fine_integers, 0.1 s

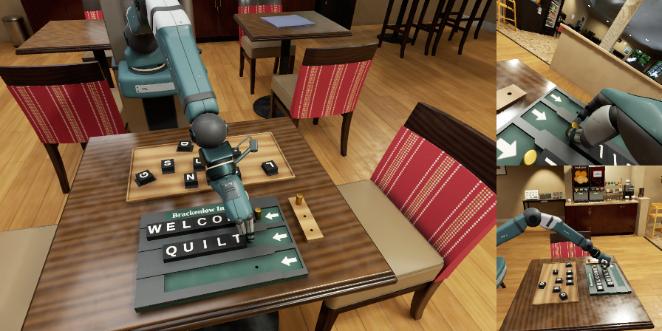R 782 140 804, 8 21 -98, 99 -10 6, 2, tips 15 35 124, 16 60 125, 7 45 62. Camera 1182 -1 1328, -74 25 -62, 32 95 1
78199,13998,80370,-22381,-20395,-3054,226,1539,3506,12376,1551,5997,12550,665,4468,6230

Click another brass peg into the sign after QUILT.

78183,14001,80127,-22410,-20384,-3008,0,1729,5106,11807,1818,4265,11935,661,4474,6226
